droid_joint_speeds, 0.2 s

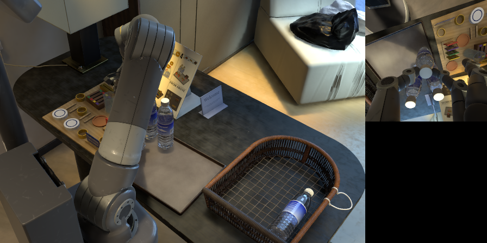R joints -15 31 43 101 -42 65 -30, 421 417 998, 1 5 -100, 19 98 5, 25, tips 0 -26 176, 30 95 176, 0 22 178, -30 95 176. Torso joints 749. Base. Camera -201 -585 1934, 49 57 -66, 77 -64 2

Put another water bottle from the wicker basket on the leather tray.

[-0.01, 0.02, -0.01, 0.00, -0.01, -0.02, 0.02, 0.82, 0.000, -0.070, 0.020, 0.000, 0.000, 0.000, 0.000, 0.096, 0.035, 0.000, 0.000, 0.000, 0.000, 0.000, 0.000, 0.00]
